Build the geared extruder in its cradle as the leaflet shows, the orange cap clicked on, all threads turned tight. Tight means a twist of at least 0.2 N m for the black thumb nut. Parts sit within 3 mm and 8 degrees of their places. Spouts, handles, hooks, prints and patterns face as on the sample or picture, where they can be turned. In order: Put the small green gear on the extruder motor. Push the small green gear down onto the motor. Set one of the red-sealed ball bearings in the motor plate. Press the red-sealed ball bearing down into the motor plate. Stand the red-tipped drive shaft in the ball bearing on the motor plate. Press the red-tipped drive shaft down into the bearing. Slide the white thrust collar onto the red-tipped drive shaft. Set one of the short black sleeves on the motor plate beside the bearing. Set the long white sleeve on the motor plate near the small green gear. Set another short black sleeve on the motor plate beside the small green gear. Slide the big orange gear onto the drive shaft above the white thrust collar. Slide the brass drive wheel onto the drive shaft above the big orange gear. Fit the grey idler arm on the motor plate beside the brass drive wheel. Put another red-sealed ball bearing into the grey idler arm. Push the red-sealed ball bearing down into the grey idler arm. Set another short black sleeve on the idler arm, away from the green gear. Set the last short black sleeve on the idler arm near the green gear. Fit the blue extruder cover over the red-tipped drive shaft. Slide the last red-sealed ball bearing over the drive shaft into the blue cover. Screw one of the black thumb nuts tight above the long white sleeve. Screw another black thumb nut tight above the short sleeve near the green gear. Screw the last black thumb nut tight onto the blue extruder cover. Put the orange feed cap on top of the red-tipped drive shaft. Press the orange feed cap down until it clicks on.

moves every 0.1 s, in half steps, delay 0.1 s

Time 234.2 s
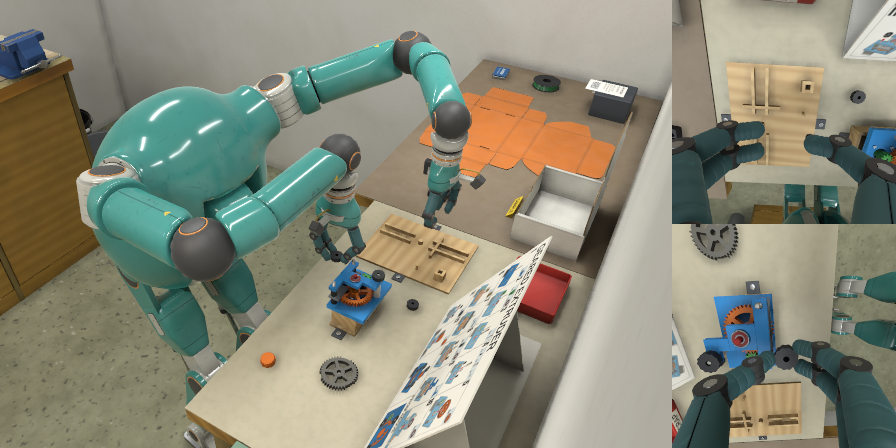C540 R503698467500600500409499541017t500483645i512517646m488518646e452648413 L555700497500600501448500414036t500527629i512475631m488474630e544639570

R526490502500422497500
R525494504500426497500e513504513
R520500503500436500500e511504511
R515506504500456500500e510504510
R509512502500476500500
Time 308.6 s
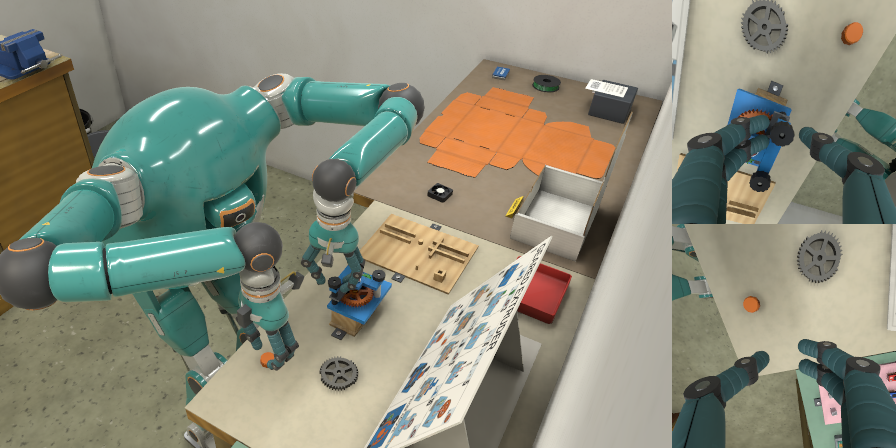C540 R471700408499600500575501433030t500476645i512522646m488523646e398640392 L500703453500600501400500500031t500525645i512477647m488477647e533645518

L501500498501390498500e493476502
L501500498498388499500
L503500500498390499500
L502502501500390500500
L501498498500390500500
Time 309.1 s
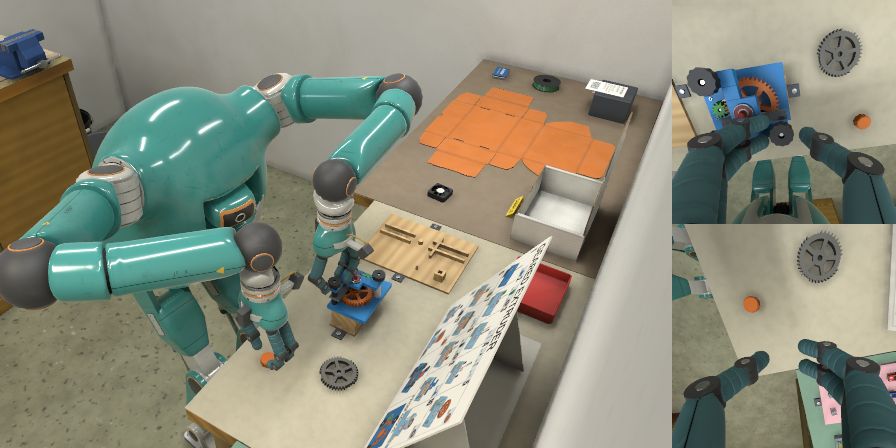C540 R471700408499600500575501433030t500476645i512522646m488523646e398640392 L500703452500600501448501415031t500525645i512477647m488477647e532640519

L500500500500390500500
L502500501500390500500e492478504
L503500502500392500500
L502500501500392500500
L502500501501390498500
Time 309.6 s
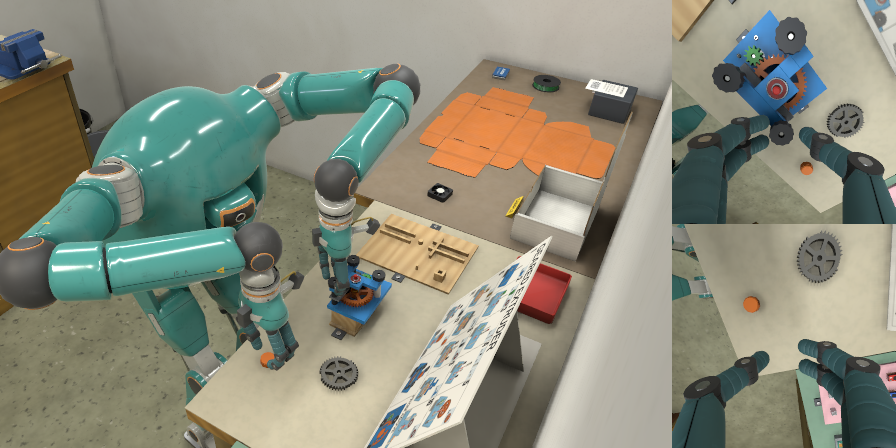C540 R471700408499600500575501433030t500476645i512522646m488523646e398639392 L501703452500600501545501411031t500525645i512477647m488477647e530635520

L500500503501390498500e488472503
L499500502498390499500
L499500502498390499500
L500500503500390500500
L499500502500390500500
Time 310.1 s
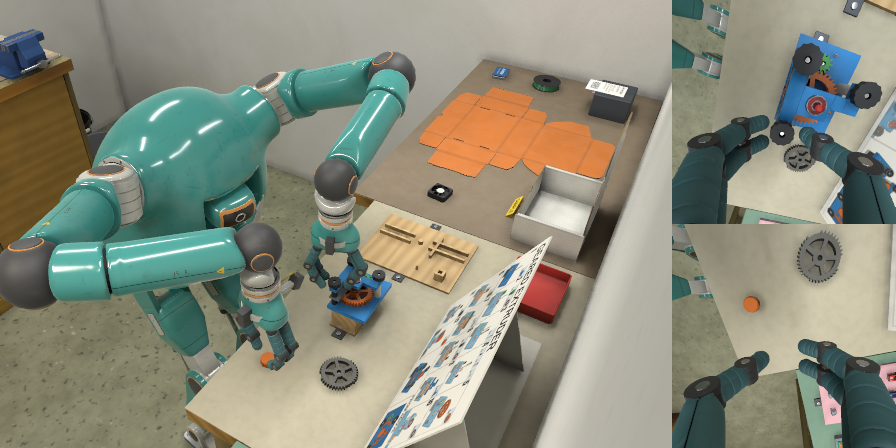C540 R471700408499600500575501433030t500476645i512522646m488523646e398640392 L501703453500600501600500492031t500525645i512477647m488477647e527628520

L499500502500394500500
L499500502500410500500
L499500502500432500500e484478501
L500500500500464500500
L500498500500488500500
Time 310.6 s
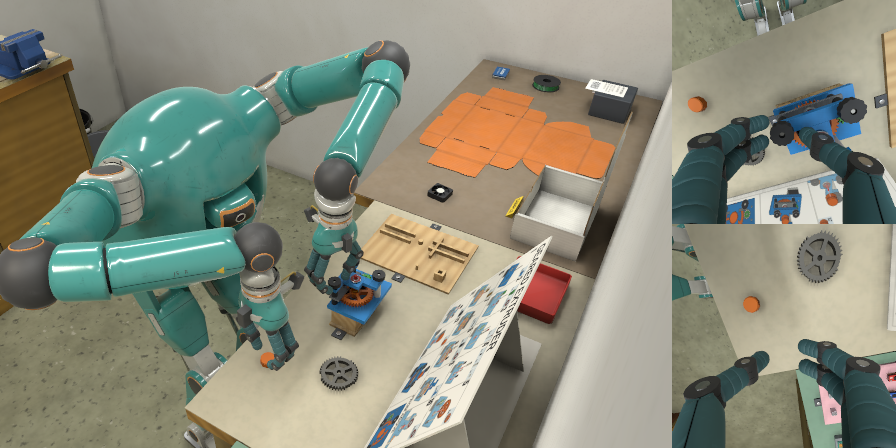C540 R471700408499600500575501433030t500476645i512522646m488523646e398640392 L500703453500600501575499566031t500525645i512477647m488477647e523623520

hold
L500500500
Lt500496500i500504500m500504500
Lt500488500i500512500m500512500
L500498500
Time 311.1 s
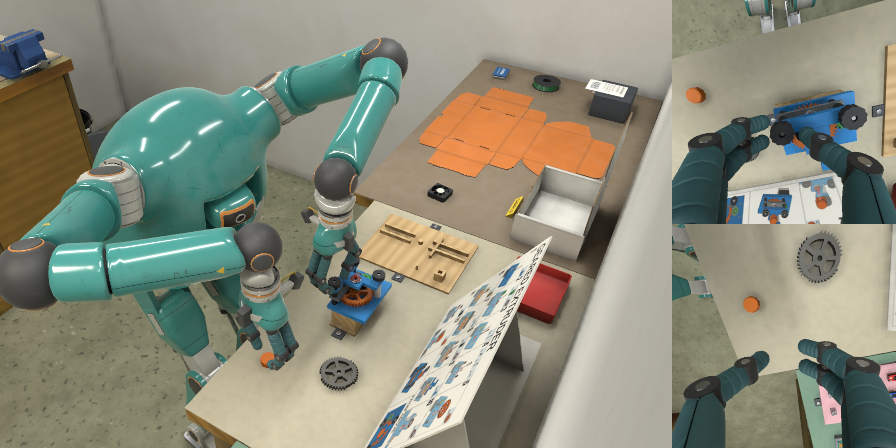C540 R471700408499600500575501433030t500476645i512522646m488523646e398640392 L501703453500600501574499567023t500521645i512480647m488480647e523623520

Lt500497499i500503499m500503499
L500498500500504500500t500494496i500505497m500505497
L500500500500524500500t500488494i500509496m500509496
L500500500500550500500t500486494i500511496m500511496
L501498498500578500500t500485494i500511496m500511496
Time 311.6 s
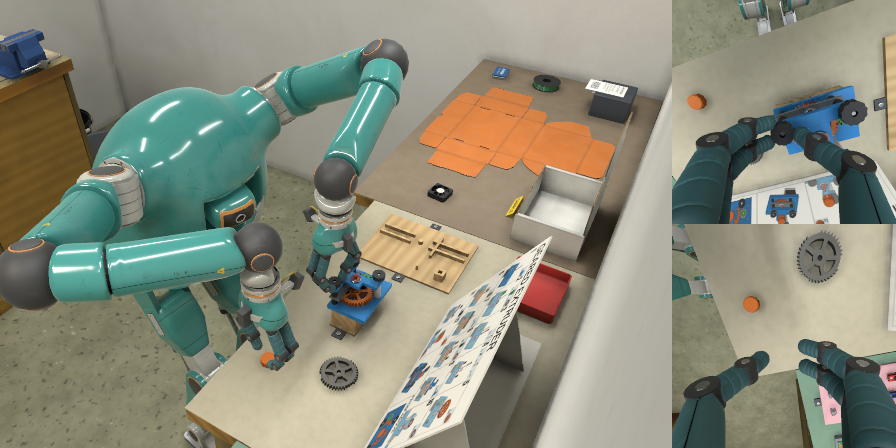C540 R471700408499600500575501433030t500476645i512522646m488523646e398640392 L501703453500600501585499553017t500518645i512484646m488484646e524624520

L501498498500598500500t500485494i500511496m500511496
L501498498500606500500
L500498497500608500500t500485494i500512496m500512496
L500498497502608501500
L500498497502610501500t500484493i500512495
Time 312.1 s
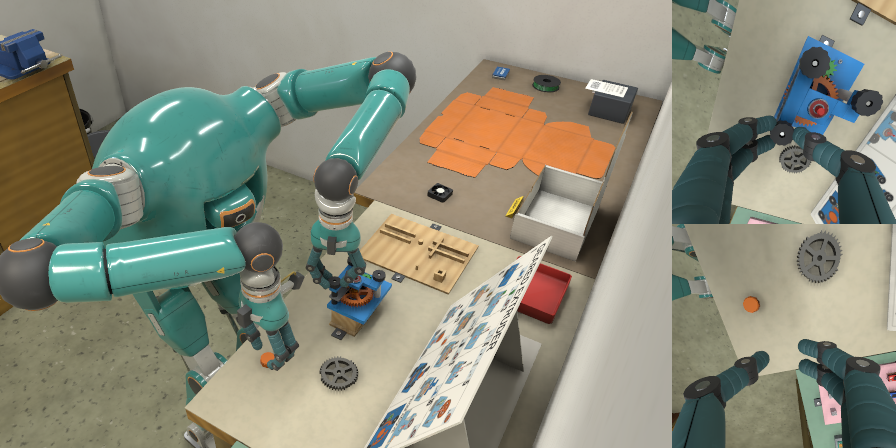C540 R471700408499600500575501433030t500476645i512522646m488523646e398640392 L501703453500600501592501460016t500517645i512484646m488484646e529632520

L500498497499608502500e507516498
L498498499499608502500
L498498499500608500500
L497498498500608500500
L497498498500610500500
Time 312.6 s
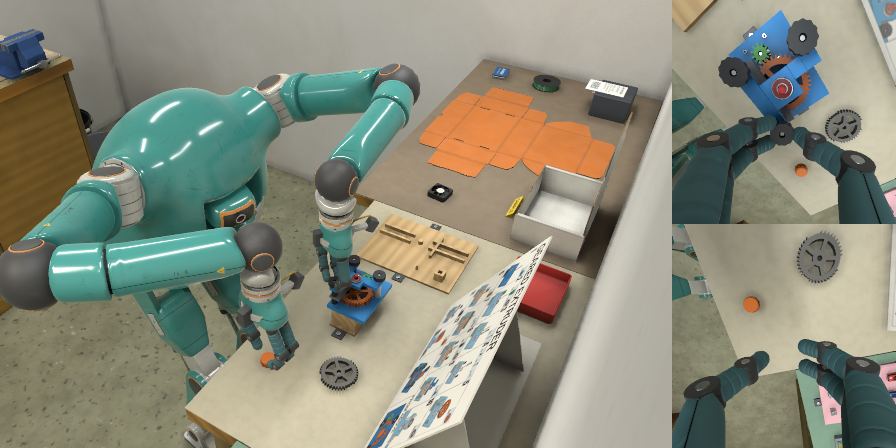C540 R471700408500600500575501433030t500476645i512522646m488523646e398640392 L501703452500600502515502401016t500517645i512484646m488484646e531637519

L497498500499608502500
L497498500499608502500e506516499
L497498500500608500500
L497498500500610500500
L497500500499608502500
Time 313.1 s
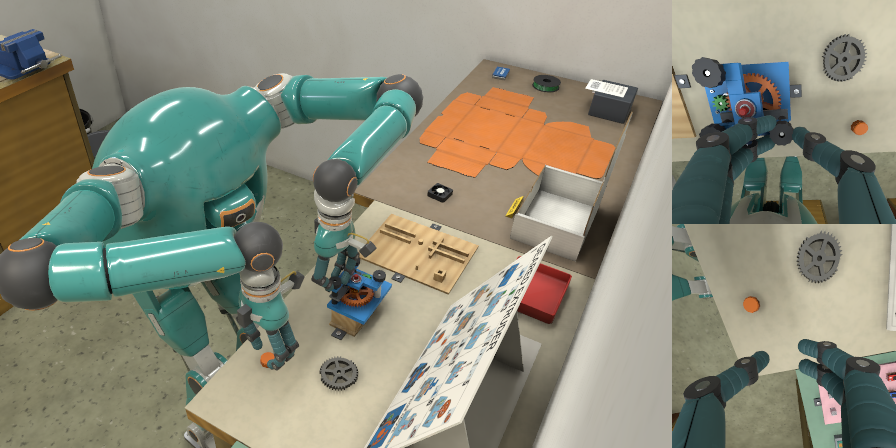C540 R471700408499600500575501433030t500476645i512522646m488523646e398640392 L500703453500600502424501434016t500517645i512484646m488484646e532643518

L497498500499608502500e504512501
L499498502500608500500
L499498502500608500500
L499498502500608500500
L499498502500608500500
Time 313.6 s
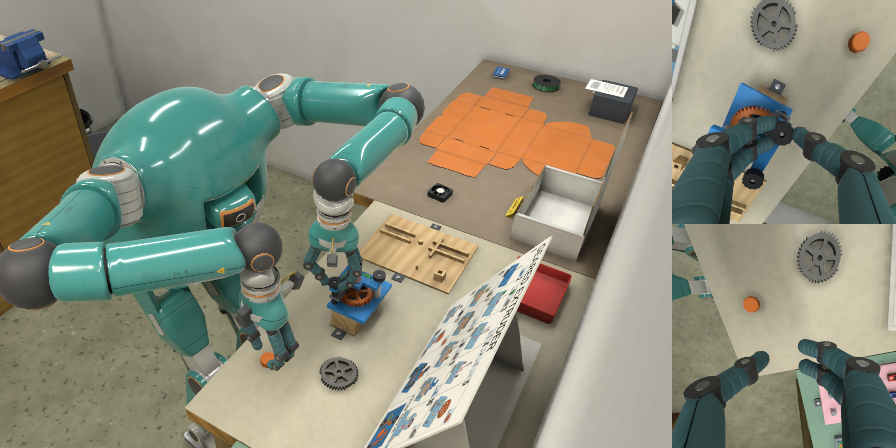C540 R471700408499600500575501433030t500476645i512522646m488523646e398640392 L500703453500600501404500529016t500517645i512484646m488484647e534647518

L499498502499608502500t500485494m500513495e503510500
L499498502499608502500
L502498501500604500500
L500498500500590500500
L500498500500566500500
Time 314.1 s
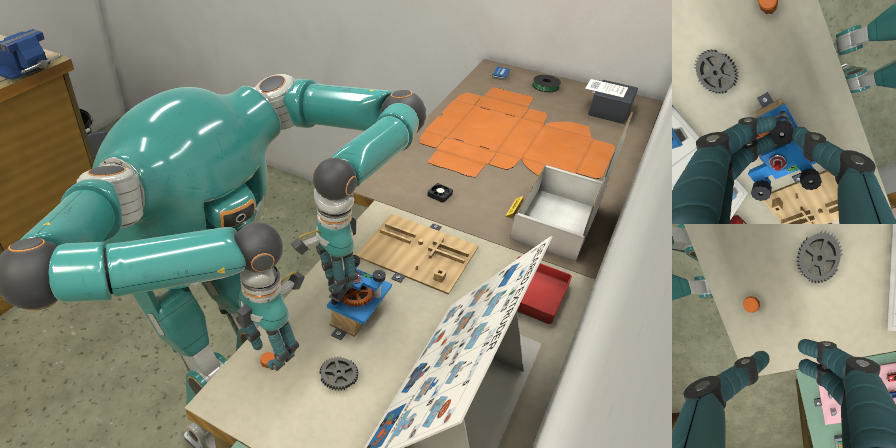C540 R471700408499600500575501433030t500476645i512522646m488523646e398640392 L500703453500600501468499595016t500517645i512484646m488484646e535650518

L500498500500536500500
L500498500500514500500
hold
hold
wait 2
L497496500
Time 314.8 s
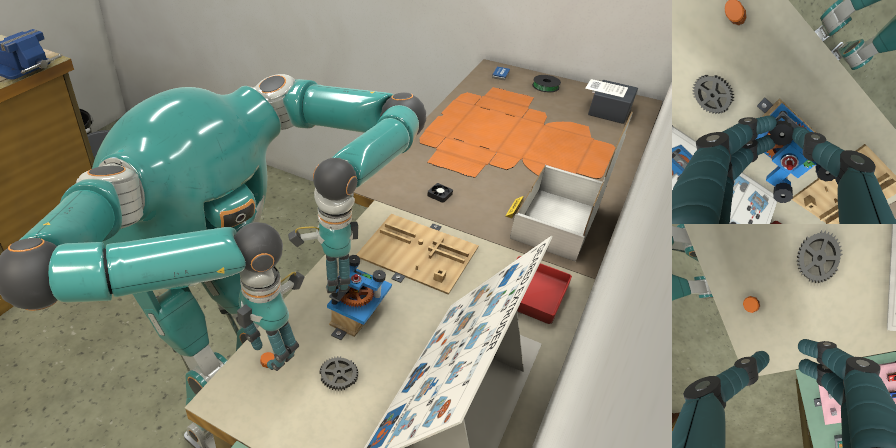C540 R471700408499600500575501433030t500476645i512522646m488523646e398640392 L500703454500600501483499599016t500517645i512484646m488484646e535651518

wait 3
Lt500492497i500506498m500507498
Lt500499500i500501500m500501500
Lt500501500i500498500m500498500
Lt500502500i500497500m500497500
Lt500503499i500496499m500496499
Lt500503500i500496500m500496500
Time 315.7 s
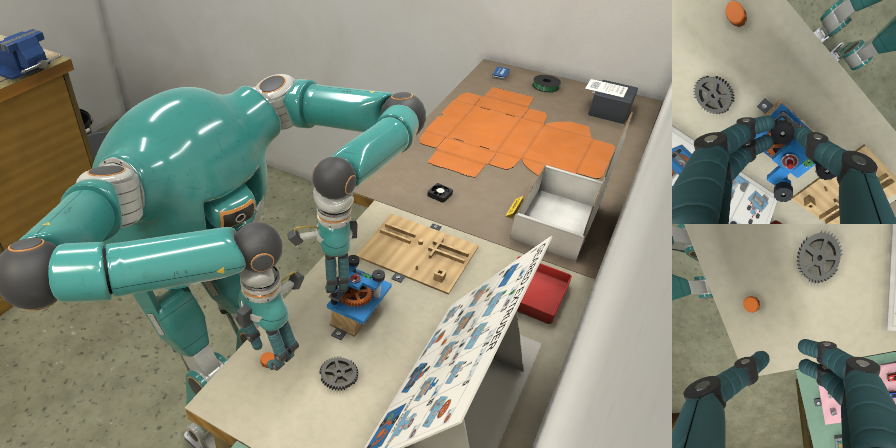C540 R471700408499600500575501433030t500476645i512522646m488523646e398640392 L500702453500600501484499599022t500520645i512481646m488481647e535651518

Lt500503500
Li500498500
L500500500500486500500t500502500i500498500
L500500500500462500500m500499500
L500500500500436500500e497486500
L498500499500412500500
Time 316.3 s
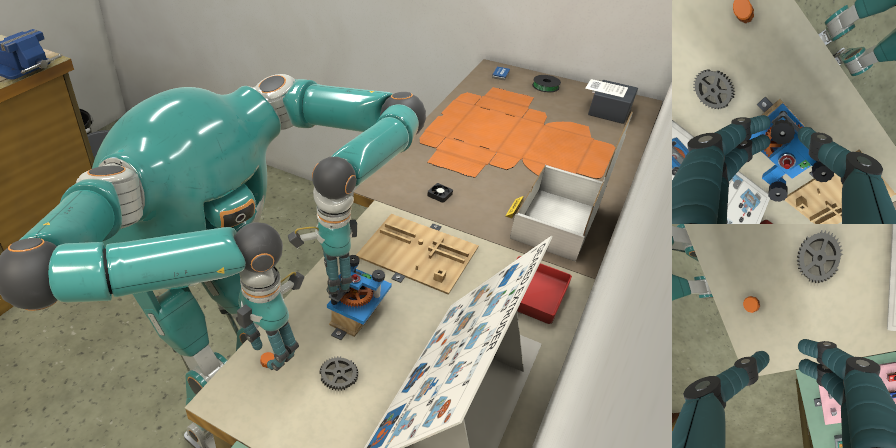C540 R471700408499600500575501433030t500476645i512522646m488523646e398640392 L500703453500600501465499594029t500524645i512477646m488478647e534650518

L498500499500396500500
L500500497500392500500
L501500498500392500500
L501500498500392500500e496482502
L501500498500392500500
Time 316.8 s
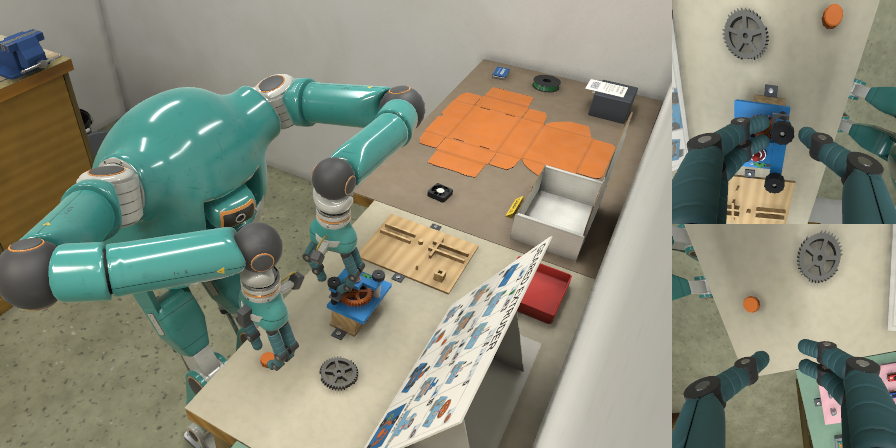C540 R471700408499600500575501433030t500476645i512522646m488523646e398640392 L500703453500600501403499525030t500524645i512477646m488477647e534646519

L500500497500392500500
L501500498500392500500
L501500498501392498500e493476502
L501500498501390498500
L501498498500390500500
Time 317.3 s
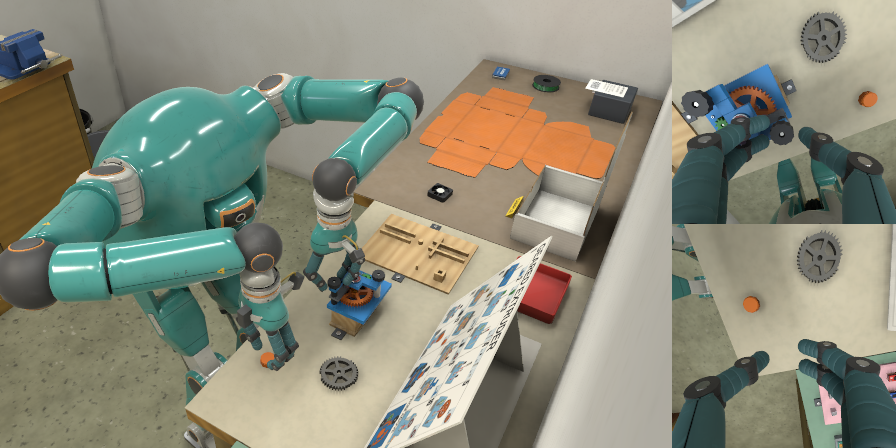C540 R471700408499600500575501433030t500476645i512522646m488523646e398640392 L500703452500600501427501432030t500524645i512477646m488477647e532641519

L503500500500392500500
L502500501500392500500
L502500501500392500500
L502498501500392500500
L502500501500392500500e490474503
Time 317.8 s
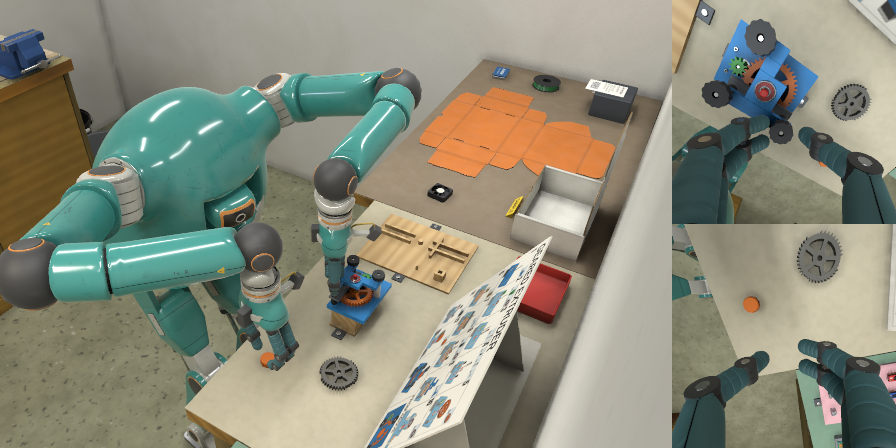C540 R471700408499600500575501433030t500476645i512522646m488523646e398640392 L500702453500600501519501402030t500524645i512477646m488477647e531637520

L502500501501392498500
L499500502501392498500
L499504502500392500500
L499500502500392500500
L500498503500390500500e485470503
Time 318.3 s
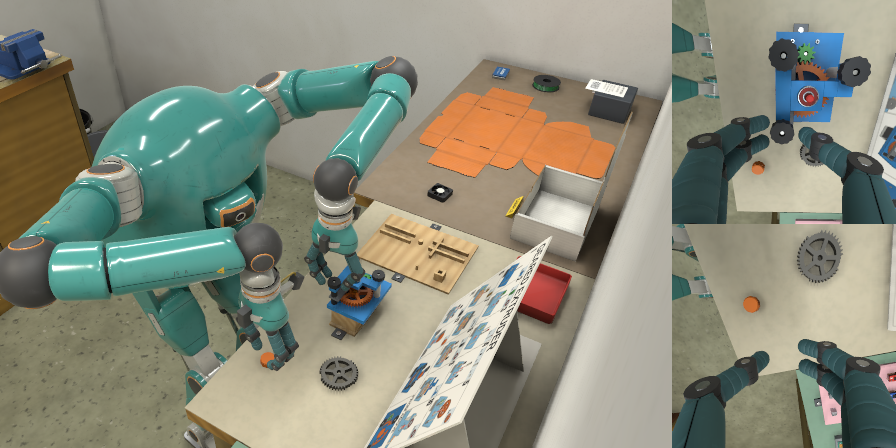C540 R471700408499600500575501433030t500476645i512522646m488523646e398639392 L500703453500600501593501464030t500524645i512477646m488477647e528631520

L500498503500392500500
L500500503501392498500
L500498500501404498500
L498500499498422499500
L499500502498448499500
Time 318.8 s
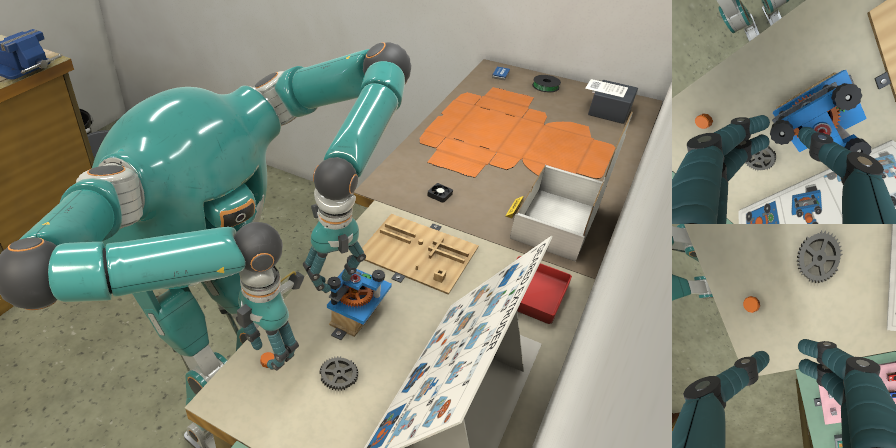C540 R471700408500600500575501433030t500476645i512522646m488523646e398640392 L500702453500600501584499555030t500524645i512477646m488477647e524624520

L499500502500478500500
L500500500
hold
L500500500500500500500
hold
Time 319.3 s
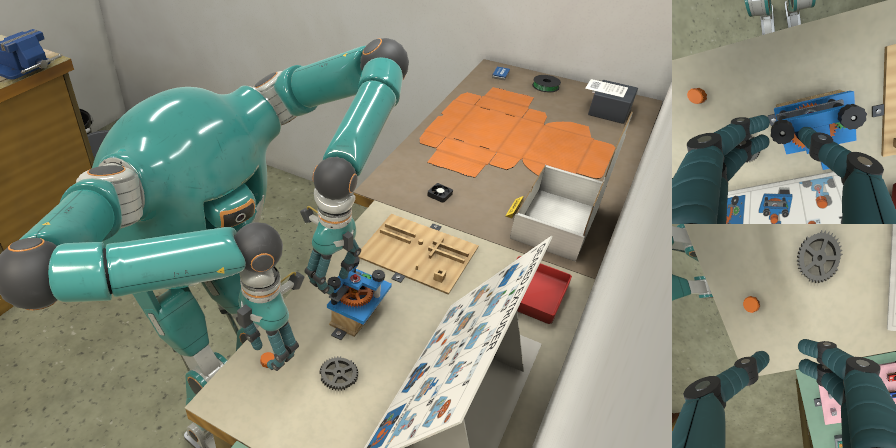C540 R471700408499600500575501433030t500476645i512522646m488523646e398640392 L500702453500600501574499568030t500524645i512477646m488477647e524623520

hold
hold
hold
L502502501
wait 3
L498502499t500492500i500508500m500509500
Lt500489500i500511500m500512500
L500502500t500492500i500508500m500508500
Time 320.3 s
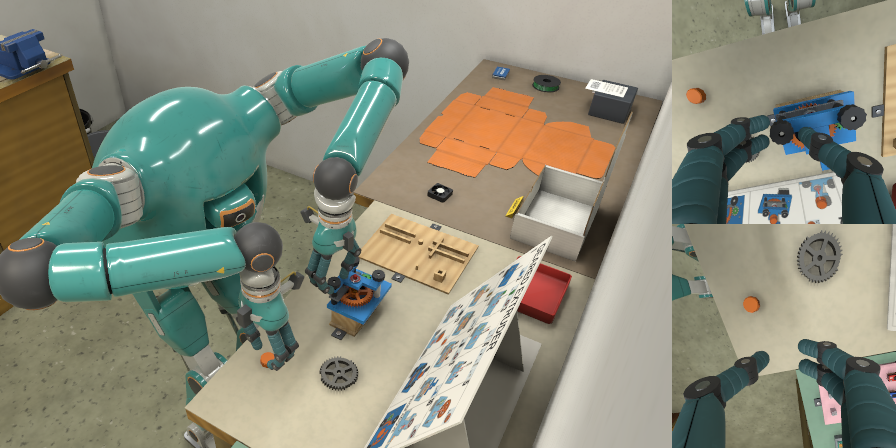C540 R471700408499600500575501433030t500476645i512522646m488523646e398640392 L500703453500600501574499567023t500520645i512480646m488481647e524623520

L500500500502504501500t500496498i500502499m500504498
L500502500502524501500t500488494i500507496m500510495
L501502498500550500500t500480490i500513494m500516493
L501500498499578502500
L501498498499598502500t500480491i500514495m500517493
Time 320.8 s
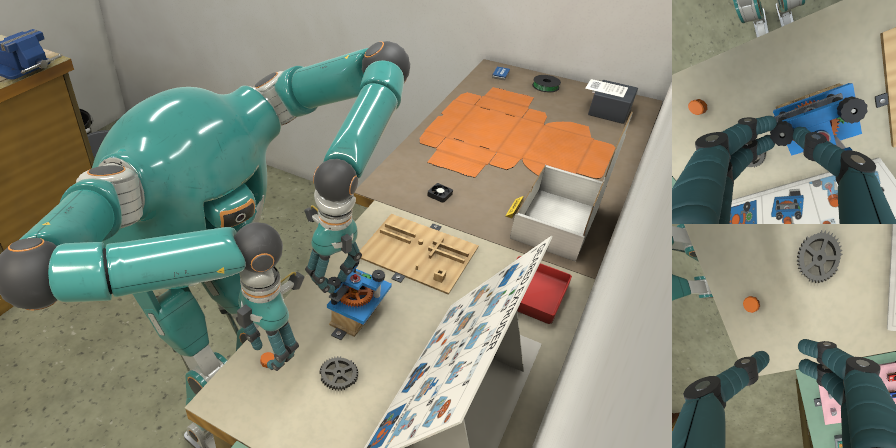C540 R471700408499600500575501433030t500476645i512522646m488523646e398640392 L500703453500600502589500546016t500517645i512484646m488484646e526626520

L501498498500604500500
L500500497500606500500
L500500497500608500500e511522499
L500498497499608502500
L500498497499608502500
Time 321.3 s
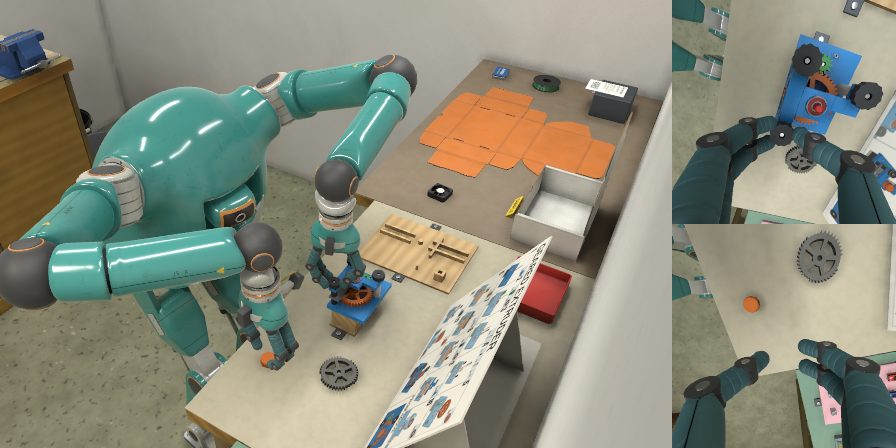C540 R471700408500600500575501433030t500476645i512522646m488523646e398639392 L501703453500600501588501452015t500517645i512485646m488484646e529633520

L498498496500608500500
L497498498500608500500e504516495
L497500498499608502500
L498498499499608502500
L497498500500608500500
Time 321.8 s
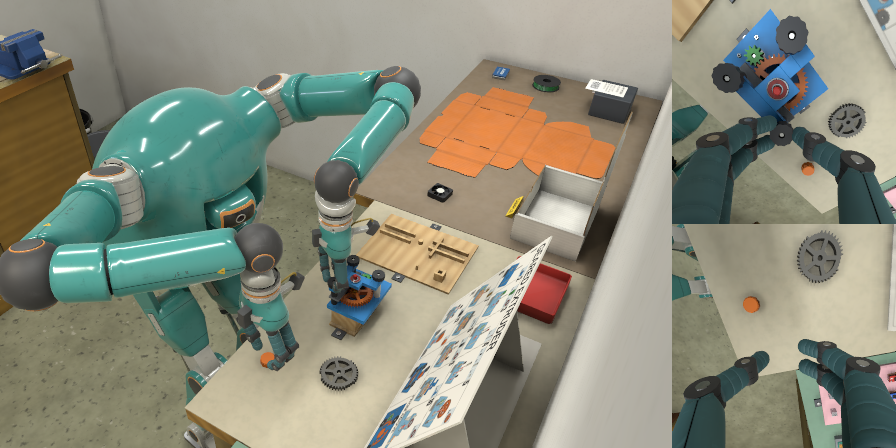C540 R471700408499600500575501433030t500476645i512522646m488523646e398640392 L500703453499600501507501400015t500516645i512485646m488484646e531639519

L496500499500610500500e502512497
L497498500499610502500
L497498500499608502500
L497498500499608502500
L499498502500606500500
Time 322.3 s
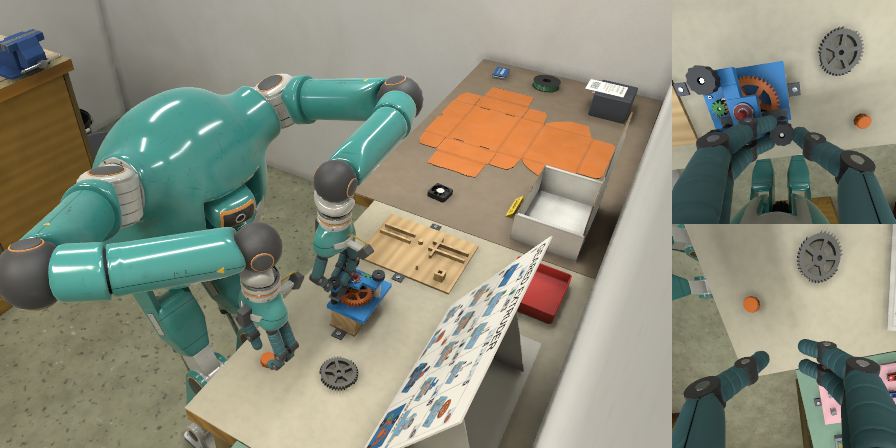C540 R471700408499600500575501433030t500476645i512522646m488523646e398640392 L500703453500600501419500441015t500516645i512485646m488483646e533644518

L499498502500606500500
L499498502499608502500e503510500
L499498502499610502500
L500498503499610502500
L499500502500608500500
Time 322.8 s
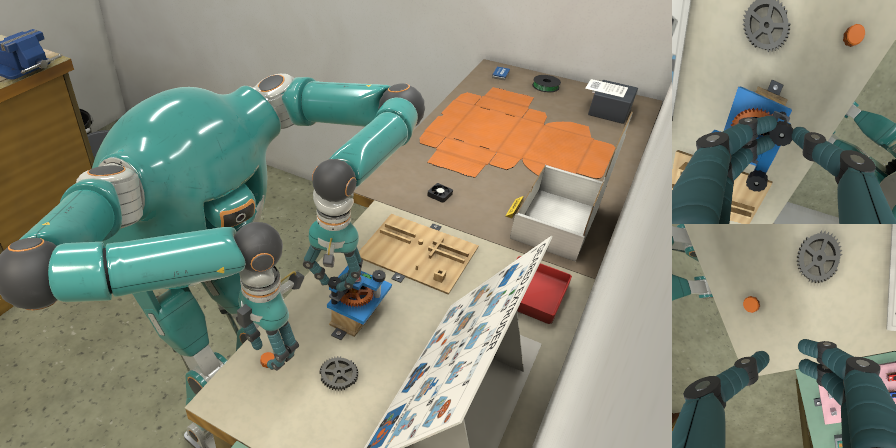C540 R471700408499600500575501433030t500476645i512522646m488523646e398640392 L500703453500600501407499536015t500516645i512485646m488483646e534648519

L502498501500608500500
L502498501500604500500
L502498501500588500500e502504501
L500500500500566500500
L500498500500536500500
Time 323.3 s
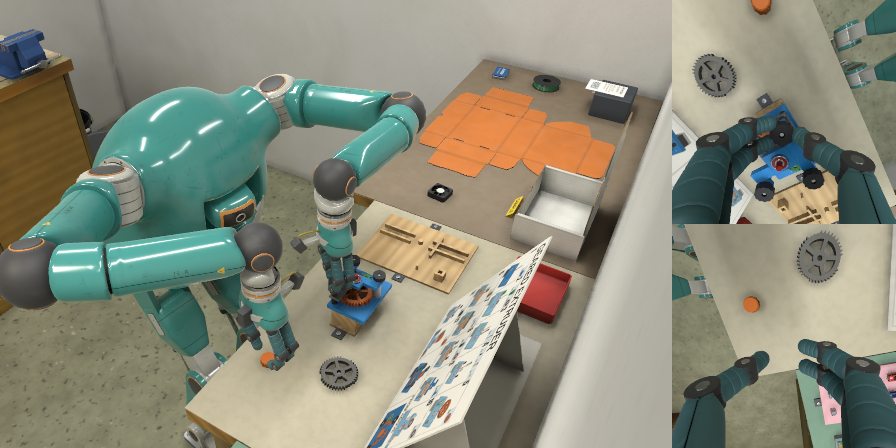C540 R471700408499600500575501433030t500476645i512522646m488523646e398640392 L500703454500600501471499596015t500517645i512484646m488484646e535650518

L498498499502514501500
hold
L498498499500500500500
hold
hold
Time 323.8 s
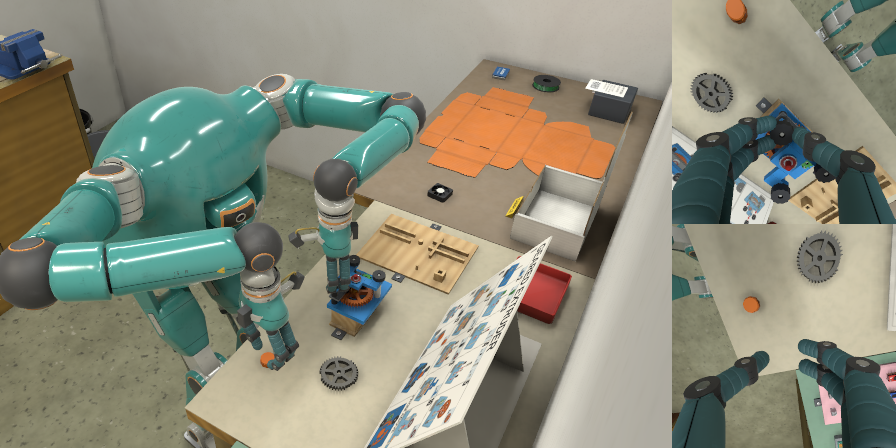C540 R471700408499600500575501433030t500476645i512522646m488523646e398640392 L500703454500600502481498598015t500517645i512484646m488484646e535651518

Lt500485494i500511496m500512496
Lt500495498i500504499m500504499
Lt500501500i500499500m500499500
Lt500502500i500498500m500498500
L500500500t500502500i500497500m500496500
Lt500503500i500496500m500496500
Lm500496500
Lm500497500
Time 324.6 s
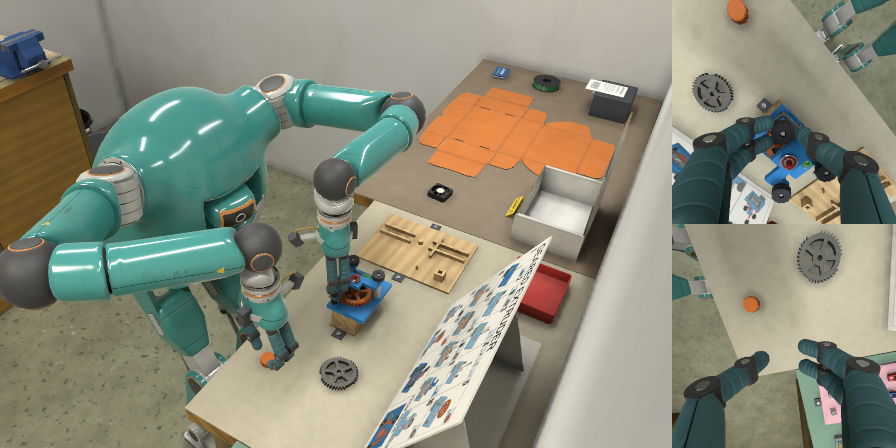C540 R471700408499600500575501433030t500476645i512522646m488523646e398640392 L500703453500600501481499598026t500522645i512479646m488479647e535651518

Lt500501500i500498500m500498500
Lt500501500m500498500
L499500502500498500500t500501500
L499500502500484500500t500501500i500499500
L500500500500466500500t500501500
L498500499500446500500
L498498499500432500500
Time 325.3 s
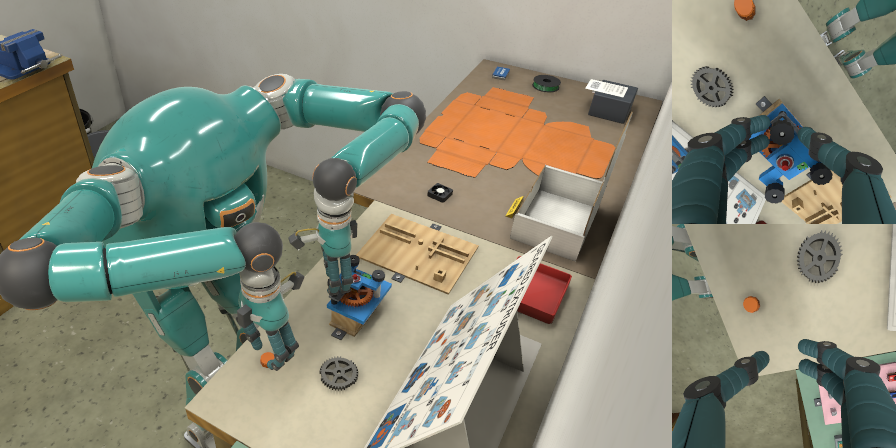C540 R471700408499600500575501433030t500476645i512522646m488523646e398640392 L500703454500600501464499593029t500524645i512477647m488477647e534650518

L498498499500426500500
L501500498501428498500
L501500498501440498500
L498500499500452500500e497488500
L498504499500460500500
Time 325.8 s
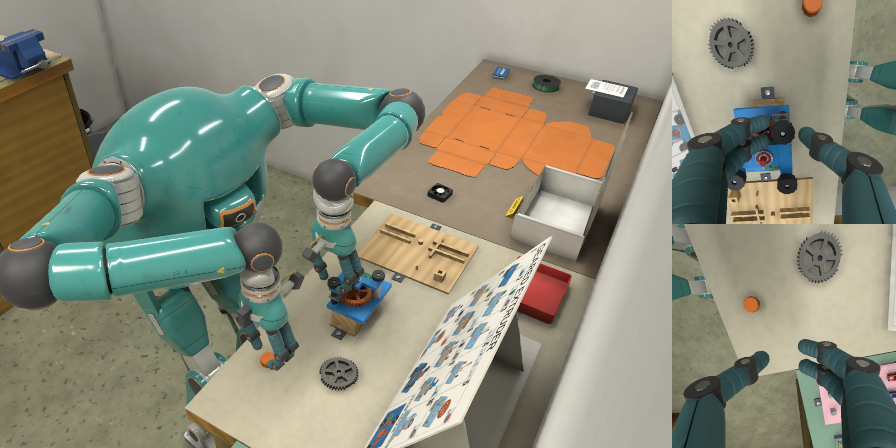C540 R471700408499600500575501433030t500476645i512522646m488523646e398640392 L500703453500600502417499555030t500524645i512477647m488477647e534648518

L498508499500464500500
L500506500500478500500
hold
hold
hold
